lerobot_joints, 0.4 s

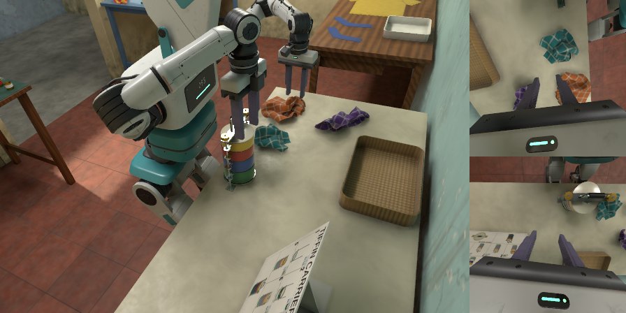R joints 142 40 -105 92 -50 108 -117, 392 -210 348, 0 0 -100, 18 98 0, 59. L joints 129 49 -111 108 116 -92 -42, 410 229 203, 0 1 -100, -99 13 0, 44. Torso joints 286. Base. Camera 661 -837 855, -33 67 -66, 92 39 -6
{"right_j1.pos": 141.8, "right_j2.pos": 39.7, "right_j3.pos": -105.5, "right_j4.pos": 91.6, "right_j5.pos": -50.1, "right_j6.pos": 107.7, "right_j7.pos": -117.1, "right_grip.pos": 46, "left_j1.pos": 129.3, "left_j2.pos": 48.9, "left_j3.pos": -110.8, "left_j4.pos": 108.1, "left_j5.pos": 116.4, "left_j6.pos": -92.2, "left_j7.pos": -42.3, "left_grip.pos": 34, "t1.pos": 285.5, "forward.pos": 0.0, "left.pos": 0.0, "turn_left.pos": 0.0}

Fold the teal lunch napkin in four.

{"right_j1.pos": 141.8, "right_j2.pos": 39.6, "right_j3.pos": -105.5, "right_j4.pos": 91.6, "right_j5.pos": -50.0, "right_j6.pos": 107.7, "right_j7.pos": -117.1, "right_grip.pos": 46, "left_j1.pos": 121.8, "left_j2.pos": 45.6, "left_j3.pos": -114.5, "left_j4.pos": 112.5, "left_j5.pos": 109.5, "left_j6.pos": -81.3, "left_j7.pos": -38.3, "left_grip.pos": 31, "t1.pos": 285.5, "forward.pos": 0.0, "left.pos": 0.0, "turn_left.pos": 0.0}
